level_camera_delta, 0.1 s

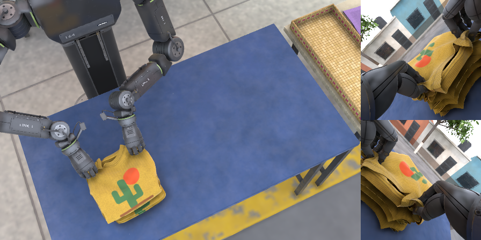R -361 1404 487, 16 97 -18, 63 -24 -74, 1, tips 13 27 104, 18 41 105, 3 40 106, -11 38 102, -23 39 92. L -226 1407 561, 7 97 -23, -28 24 93, 0, tips 13 -31 104, 19 -42 105, 3 -39 106, -11 -38 102, -24 -40 91. Base. Camera 2268, -4 90 44, 100 4 0

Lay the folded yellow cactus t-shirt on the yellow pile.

R498502502501500500499t503524488i498494495m501501496r500509501l498510501 L499501502500500500500t502479488i498507495m500499497r499490502l499490501 B500500500
